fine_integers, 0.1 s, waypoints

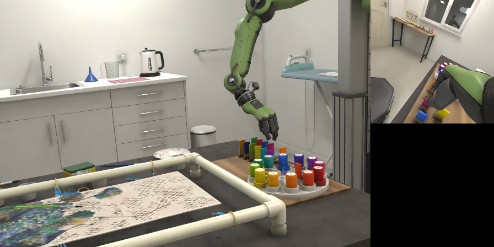R 75 -501 94, 1 22 -97, 95 29 7, 4, tips 15 33 124, 16 61 125, 6 44 74, -10 40 66. Base. Camera 1370 -1036 450, -96 18 -21, 20 98 -7
7510,-50091,9397,-17796,-24163,-2774,448,1481,3262,12435,1554,6064,12494,628,4357,7403,-989,4034,6571,0,0,0

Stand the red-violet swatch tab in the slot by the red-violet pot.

7279,-50064,9111,-17771,-24260,-2660,506,1477,3198,12439,1527,6219,12589,621,4344,7319,-988,4007,6421,-19,-1,-5
